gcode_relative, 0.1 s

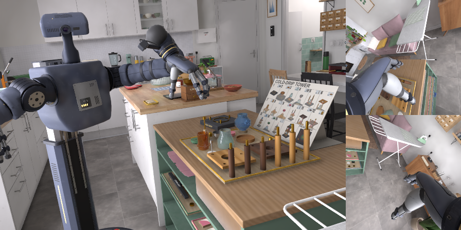R 373 -500 299, 0 0 -100, 100 0 0, 96, tips 15 -12 123, 21 106 124, 4 106 125, -13 107 122, -28 104 102. L 605 -2 338, 0 0 -100, -100 0 0, 96, tips 15 12 123, 21 -106 124, 4 -106 125, -13 -107 122, -28 -104 102. Base. Camera 1072 -759 496, -56 80 -24, 83 55 -9

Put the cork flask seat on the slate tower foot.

M100 (base) 29.8 -0.1 -0.3
